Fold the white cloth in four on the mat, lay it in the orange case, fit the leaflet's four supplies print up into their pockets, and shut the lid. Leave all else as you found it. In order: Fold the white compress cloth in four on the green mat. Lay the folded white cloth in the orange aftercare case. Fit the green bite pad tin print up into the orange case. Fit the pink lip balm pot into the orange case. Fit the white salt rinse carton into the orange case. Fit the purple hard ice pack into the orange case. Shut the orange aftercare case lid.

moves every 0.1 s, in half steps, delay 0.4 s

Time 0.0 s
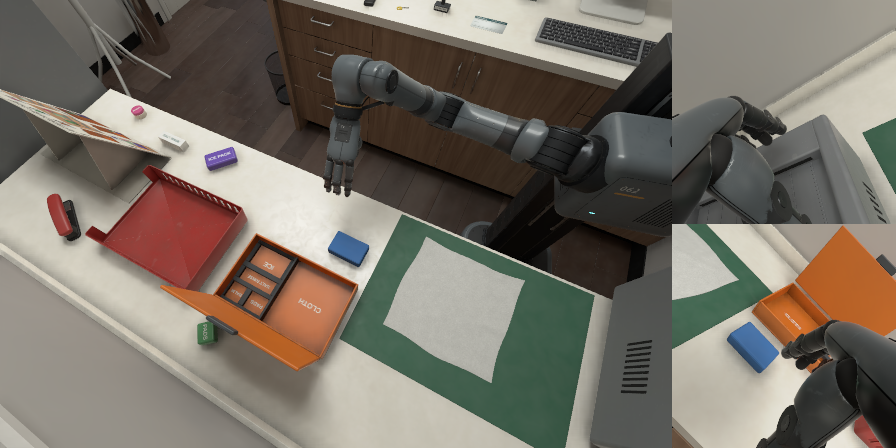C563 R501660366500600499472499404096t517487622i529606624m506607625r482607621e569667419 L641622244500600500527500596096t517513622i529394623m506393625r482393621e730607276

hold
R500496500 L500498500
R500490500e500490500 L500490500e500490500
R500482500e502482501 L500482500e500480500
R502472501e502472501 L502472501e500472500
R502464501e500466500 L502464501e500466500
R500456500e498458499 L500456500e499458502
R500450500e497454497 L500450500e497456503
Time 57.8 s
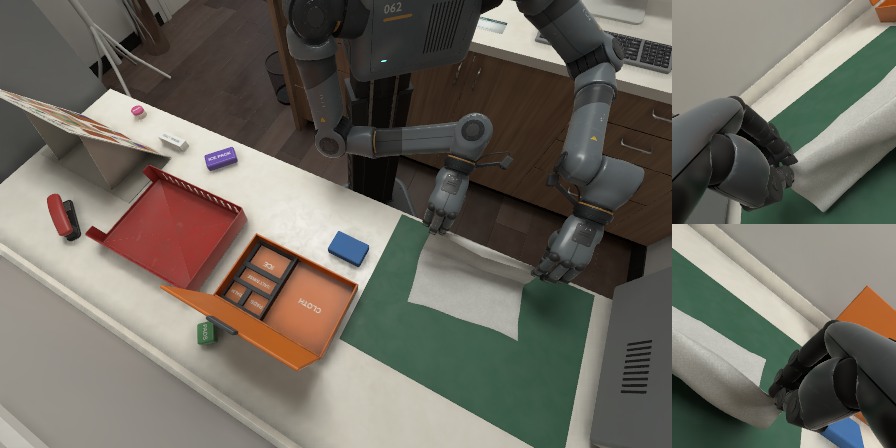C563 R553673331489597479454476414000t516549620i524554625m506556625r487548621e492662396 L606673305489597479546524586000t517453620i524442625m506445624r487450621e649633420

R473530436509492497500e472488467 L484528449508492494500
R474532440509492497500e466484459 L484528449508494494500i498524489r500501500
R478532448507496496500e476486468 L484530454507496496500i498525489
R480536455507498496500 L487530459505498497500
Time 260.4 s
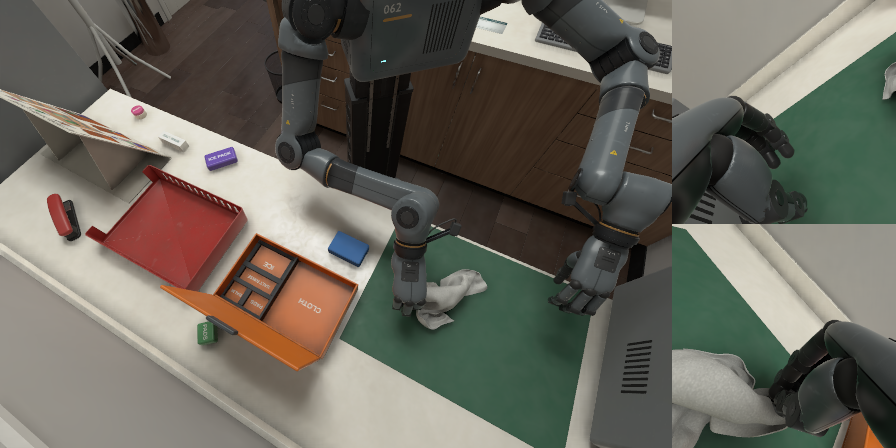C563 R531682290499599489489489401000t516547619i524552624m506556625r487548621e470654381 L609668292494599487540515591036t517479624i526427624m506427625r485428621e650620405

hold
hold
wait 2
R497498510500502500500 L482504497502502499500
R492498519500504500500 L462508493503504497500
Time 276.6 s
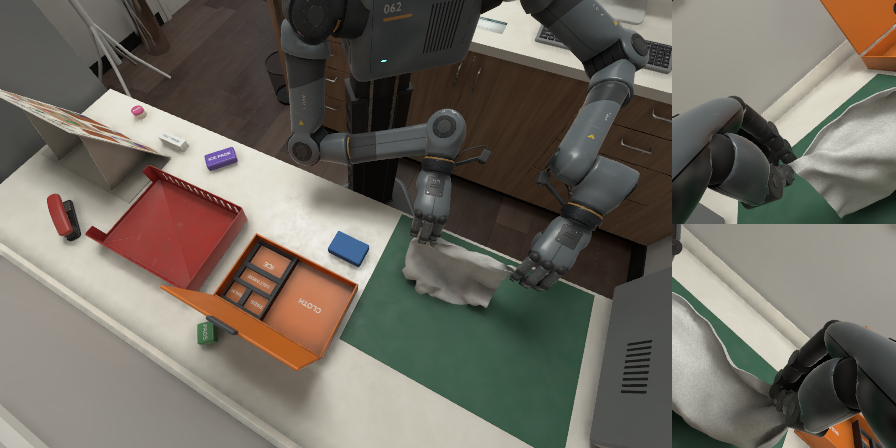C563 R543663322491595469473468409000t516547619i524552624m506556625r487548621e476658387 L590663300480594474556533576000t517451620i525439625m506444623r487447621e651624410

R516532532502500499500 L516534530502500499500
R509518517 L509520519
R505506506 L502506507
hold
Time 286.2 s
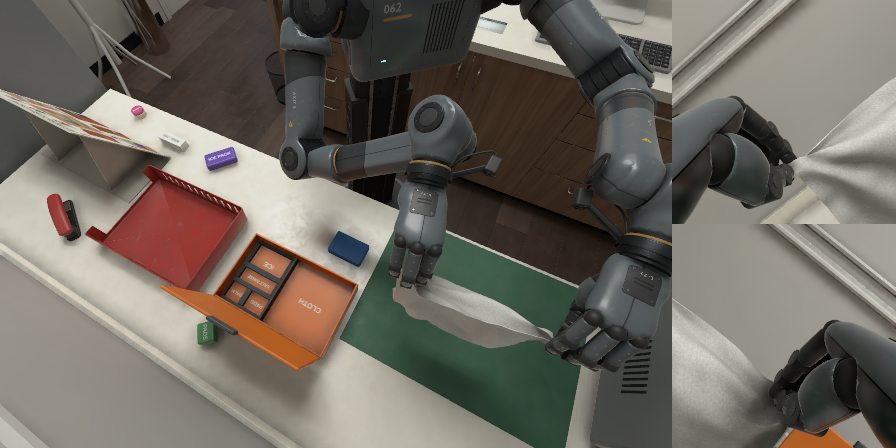C563 R524618285486588454473452416000t516547619i524552624m506556625r487548621e476643364 L573618261474588461549547573000t517451620i525439625m506444623r487447621e629610377

hold
hold
hold
hold
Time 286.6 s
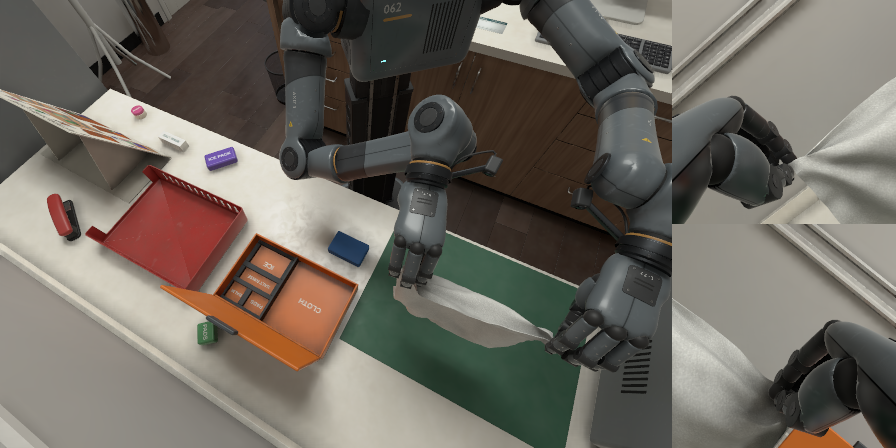C563 R524618285486588454473452416000t516547619i524552624m506556625r487548621e476643364 L573618261474588461549547573000t517451620i525439625m506444623r487447621e629610377

hold
hold
hold
hold
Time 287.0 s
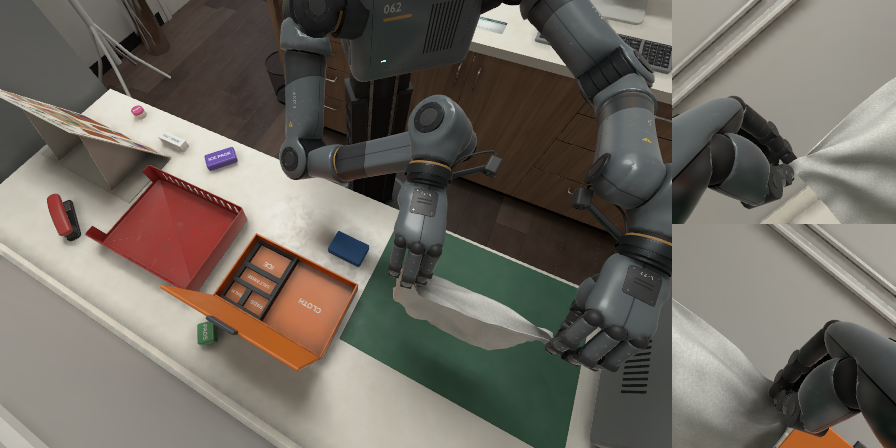C563 R524618285486588454473452416000t516547619i524552624m506556625r487548621e476643364 L573618261474588461549547573000t517451620i525439625m506444623r487447621e629610377

hold
hold
hold
hold
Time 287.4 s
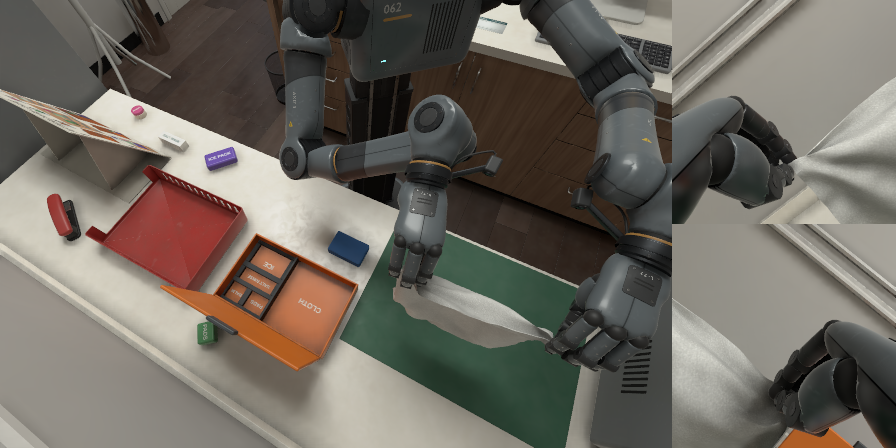C563 R524618285486588454473452416000t516547619i524552624m506556625r487548621e476643364 L573618261474588461549547573000t517451620i525439625m506444623r487447621e629610377

R495514490 L493514490
R488528478 L488526478
R484534470502500501500 L484534470
R482534470 L480534469
R484536470 L481536472
R486538475 L486536477
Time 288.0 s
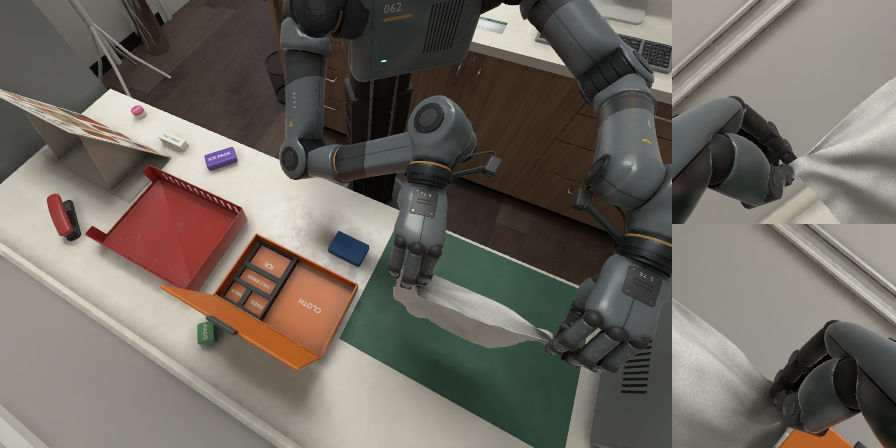C563 R524619284486588454473452416000t516547619i524552624m506556625r487548621e476643364 L573619261474588461549547573000t517451620i525439625m506444623r487447621e628611377

R500538500500500500500e488510513 L500540500501500498500
R516542530502500499500e494516521 L517542528503500497500
R530540555505500497500 L530542553505500497500
R538538568507500498500 L539538566505500497500
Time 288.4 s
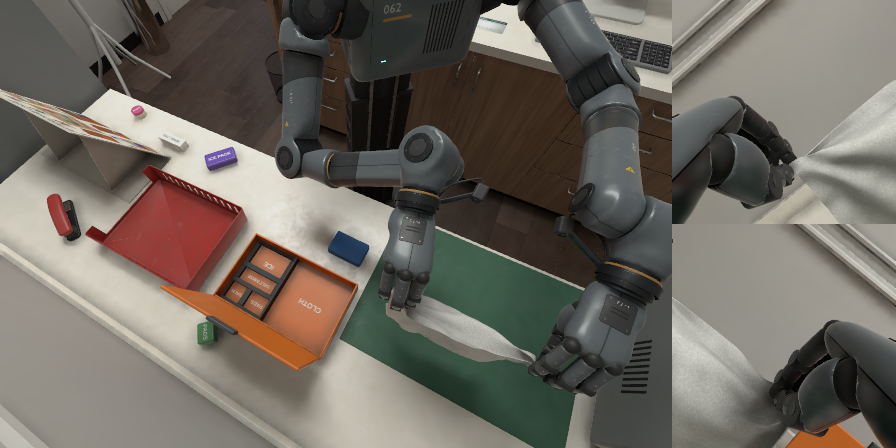C563 R520626277486588455473453416000t516547619i524552624m506556625r487548621e473644366 L569627254473588461549547573000t517451620i525439625m506444623r487447621e621611373

R539536572507500498500 L543538573506500495500
R537536571507500498500 L541538573506500495500
R537534571507500498500 L538536570505500497500
R537532571507500498500e515518525 L538534570507500498500r500501500
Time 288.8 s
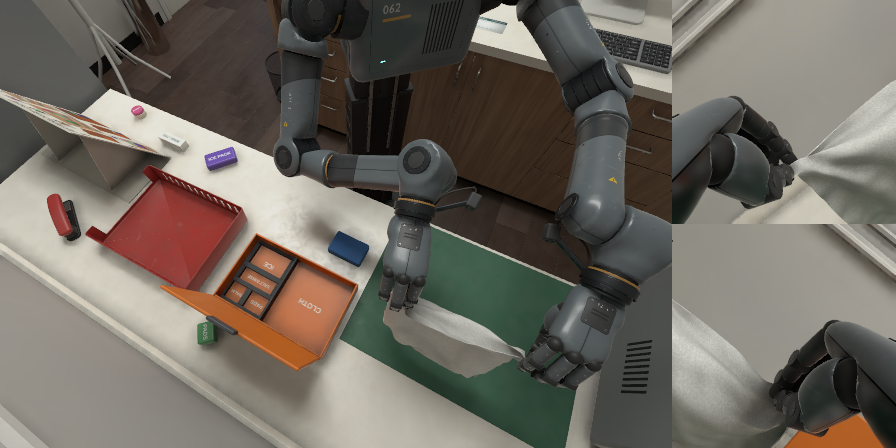C563 R522636282487589457473455415000t516547619i524552624m506556625r487548621e472648370 L571636258475590463550545574000t517451620i525439625m506444623r487447621e624616377

R537532571507500498500e516516523 L539532572507500496500
R538534570507502498500e517516526 L539534572
R537536567507500498500 L538540568505502497500
R534542562506500500500 L536544561507500498500
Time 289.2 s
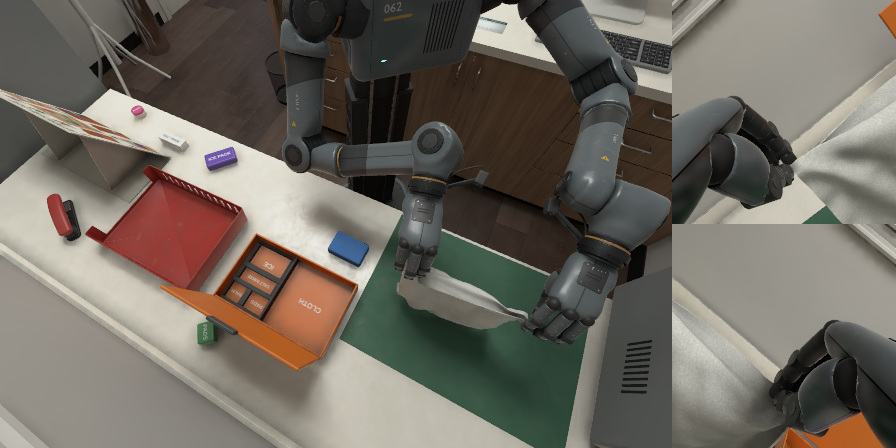C563 R531644298488591461473459413000t516547619i524552624m506556625r487548621e475653378 L580644274478591466551541576000t517451620i525439625m506445623r487447621e636623390

R531546557506500500500e521520542 L532546555507500498500
R528548552507500498500 L530550553505500497500
R527550550507500498500 L529552550506500495500
R526550547507500498500 L528550548506500495500
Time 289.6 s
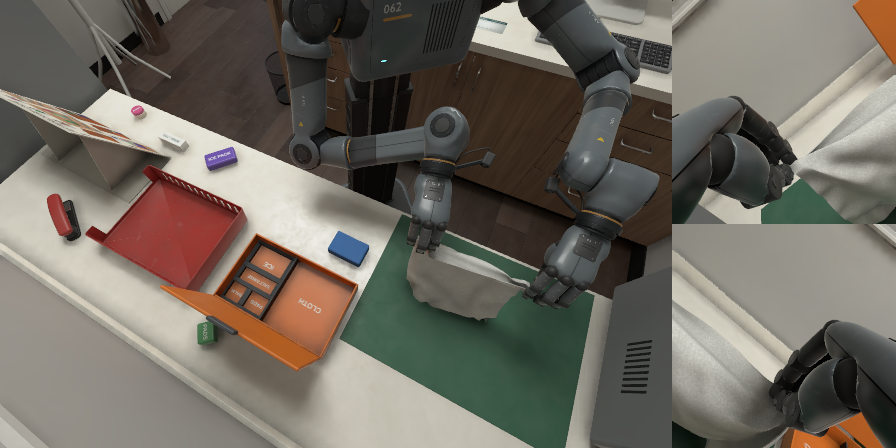C563 R539651313490593465472464411000t516547619i524552624m506556625r487548621e478657384 L588652290480593469552537577000t517451619i525439625m506445623r487448621e646626404

R523550542 L524550540505502497500
R519548535504500499500 L519552535504502499500
R518550532507500498500 L520552533505500497500
R518550532 L518550530505500497500
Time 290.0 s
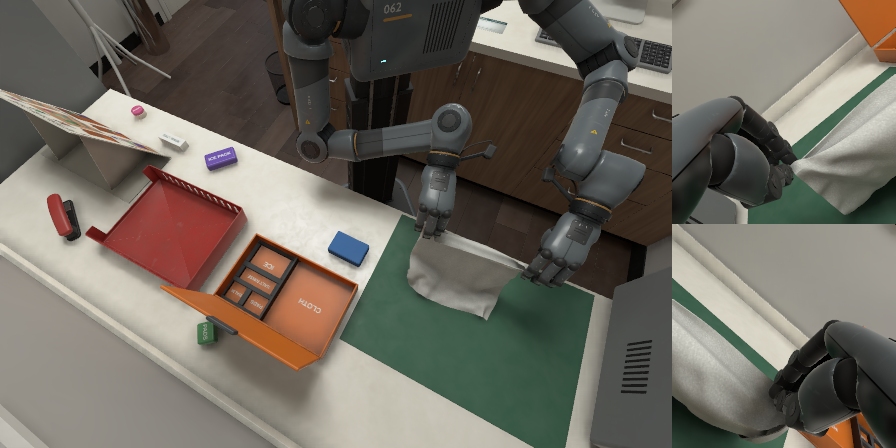C563 R546662325490595469472468410000t516547619i524552624m506556625r487548621e481661392 L595662302482595472552533579000t517451620i525439625m506445623r487448621e651628415

R516546530504500499500 L517546528505500497500
R514538525e501502511 L514540525e505498518
R508524515502500499500 L508524515
hold
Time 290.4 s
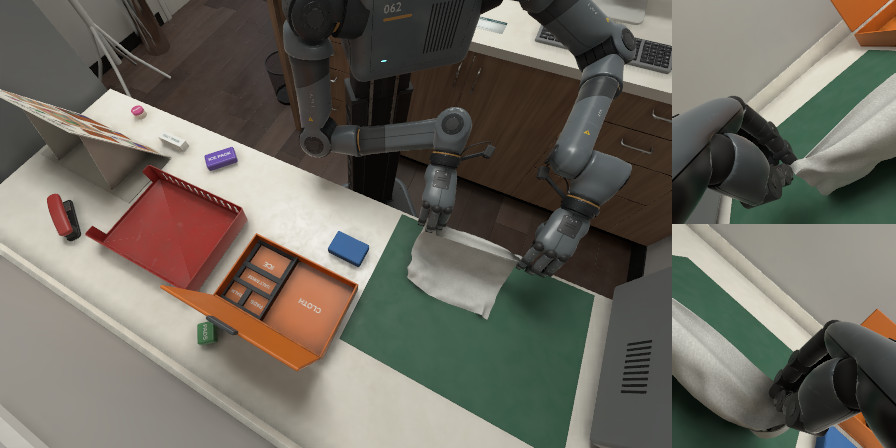C563 R550673333491596473471471409000t516547619i524552624m506556625r487548621e482663398 L599673310484596476553529580000t517451619i525439625m506446622r487448621e653629423

hold
hold
hold
R487486488 L489486488501500498500
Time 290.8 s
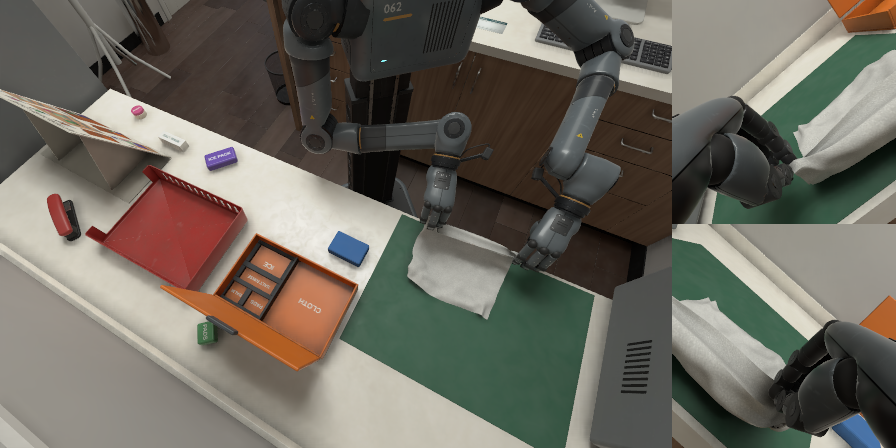C563 R553681339492596475471473408000t516547619i524552624m506556625r487548621e482663401 L602681315485596478554527580000t517451619i525439625m506446622r487448621e654629427

R472476475502500501500 L474476476502500499500
R462482460504500499500 L461482462505500497500
R458496452507500498500 L458494452506500495500
R461508449507500498500 L459504448506500495500
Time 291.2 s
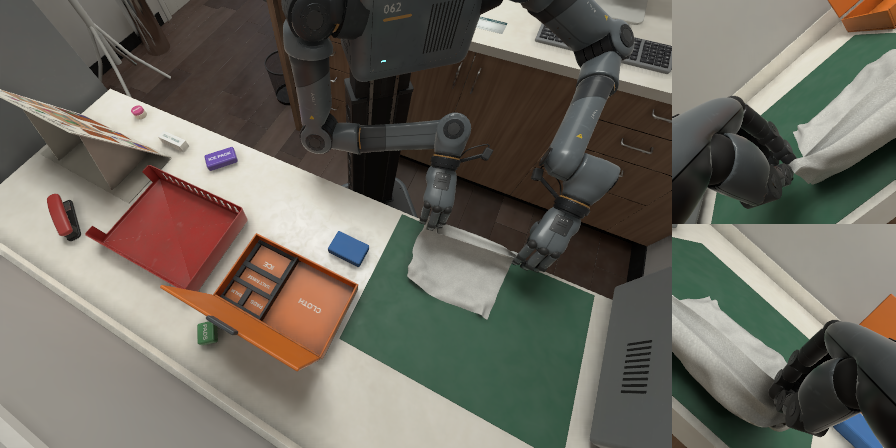C563 R553681339492597475471474408000t516547619i524552624m506556625r487548621e482663402 L602681315485596478554527580000t517451619i525439625m506446622r487448621e654629427

R462516451507500498500 L462514451506500495500
R467522455507500498500e477494487 L467522455506500495500
R470528460507500498500 L470528460507500496500
R473532463507500498500 L473532465508500494500
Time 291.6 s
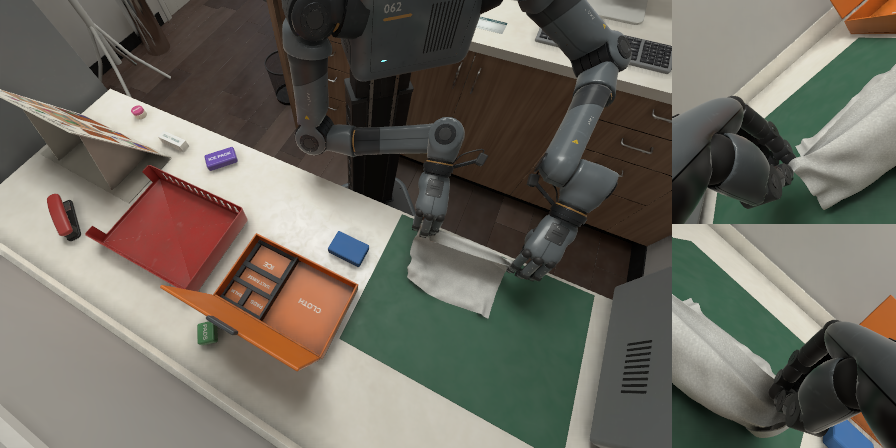C563 R546678331493597478471477407000t516547619i524552624m506556625r487548621e478663400 L595678308487597481554523581000t517451619i525439625m506446622r487448621e650631418

R479532467507500498500 L476532468506500493500
R483530472507500498500 L481530473506500495500
R487526480507500498500 L485524479503498497500
R493516490 L493514490
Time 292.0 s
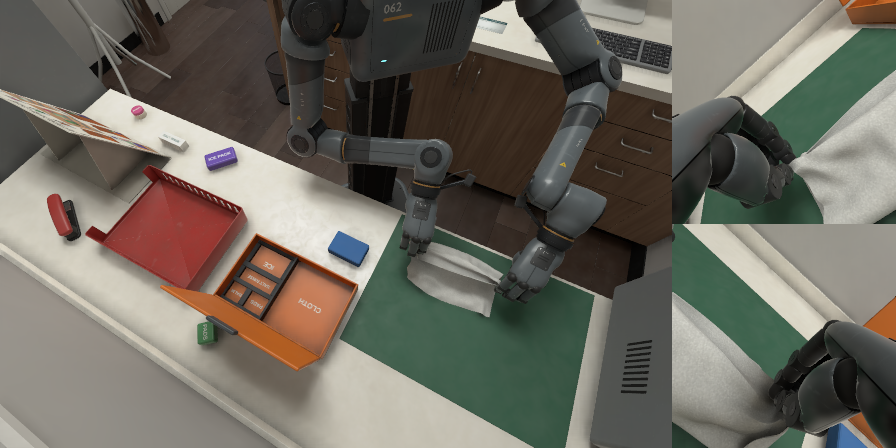C563 R539683321495599484470483406000t516547619i524552624m506556625r487548621e474662397 L588683298490599486555517582000t517451619i525439625m506446623r487448621e642633405

L499504498501500498500
hold
hold
L500500500
